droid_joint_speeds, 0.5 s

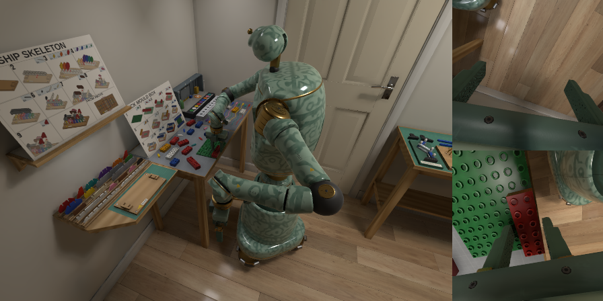R joints 66 21 -87 116 97 -117 51, 346 -36 35, 0 0 -100, -99 17 0, 41. L joints -62 54 56 135 100 -101 44, 215 470 84, 0 0 -100, 0 100 0, 110. Torso joints 280. Base. Camera 121 941 792, 14 -78 -61, -98 -18 0

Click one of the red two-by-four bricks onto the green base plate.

[0.19, 0.05, 0.29, -0.51, 0.22, 0.02, -0.08, 0.59, 0.00, 0.00, 0.00, 0.00, 0.00, 0.00, 0.00, 0.00, 0.000, 0.000, 0.000, 0.000]
